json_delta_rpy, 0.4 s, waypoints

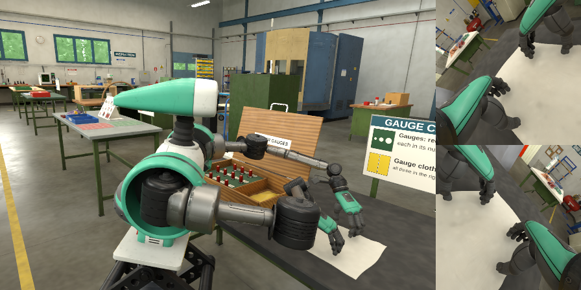R 522 64 23, 1 1 -100, 91 -41 1, 65, tips 15 7 125, 21 87 126, 4 87 125, -13 88 122, -28 90 109. L 637 177 23, 0 0 -100, -36 93 0, 65, tips 15 -7 125, 21 -87 125, 4 -87 125, -13 -88 122, -28 -90 109. Base. Camera 193 -772 573, -4 97 -25, 100 5 3

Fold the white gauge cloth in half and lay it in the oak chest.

{"right": {"position": {"x": 0.0, "y": 0.4, "z": -8.7}, "grip": 0.69, "thumb": {"thumb_x": 0.1, "thumb_y": 0.1, "thumb_z": -0.1}, "index": {"index_x": 0.0, "index_y": 0.2, "index_z": 0.0}, "middle": {"middle_x": -0.5, "middle_y": 0.6, "middle_z": 0.0}, "ring": {"ring_x": -0.1, "ring_y": 0.5, "ring_z": 0.0}, "little": {"little_x": 0.0, "little_y": 0.0, "little_z": 0.1}}, "left": {"position": {"x": 0.4, "y": 0.1, "z": -8.9}, "thumb": {"thumb_x": 0.1, "thumb_y": 0.3, "thumb_z": 0.0}, "index": {"index_x": 0.0, "index_y": -0.1, "index_z": -0.7}, "middle": {"middle_x": 0.0, "middle_y": -0.2, "middle_z": -0.1}, "ring": {"ring_x": 0.0, "ring_y": -0.6, "ring_z": 0.0}, "little": {"little_x": 0.7, "little_y": 0.0, "little_z": -0.2}}, "base": {"forward": 0.1, "left": -0.1, "turn_left": 0.0}}
